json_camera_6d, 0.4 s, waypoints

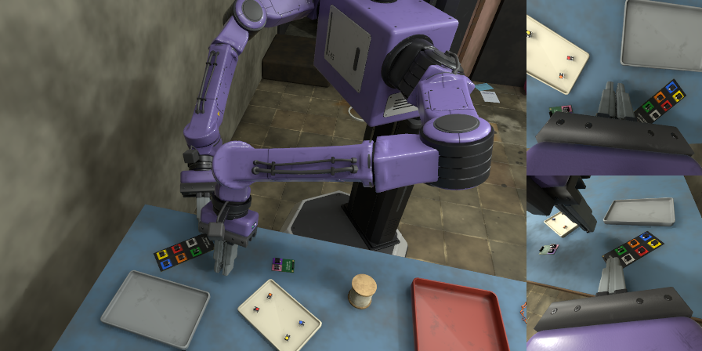R -127 111 830, 5 95 -30, -100 4 -5, 0. L -75 171 739, -13 90 42, -92 -27 28, 7. Camera 675, 1 -72 -69
{"right": {"position": [-0.127, 0.111, 0.830], "rotation": [0.039, -0.300, -0.953, -0.998, 0.039, -0.054], "gripper": 0.000}, "left": {"position": [-0.075, 0.171, 0.739], "rotation": [-0.366, 0.350, -0.863, -0.921, -0.270, 0.281], "gripper": 0.007}}

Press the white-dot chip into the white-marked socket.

{"right": {"position": [-0.127, 0.114, 0.832], "rotation": [0.038, -0.292, -0.956, -0.998, 0.041, -0.053], "gripper": 0.000}, "left": {"position": [-0.121, 0.142, 0.761], "rotation": [-0.649, 0.220, -0.728, -0.720, -0.486, 0.495], "gripper": 0.000}}
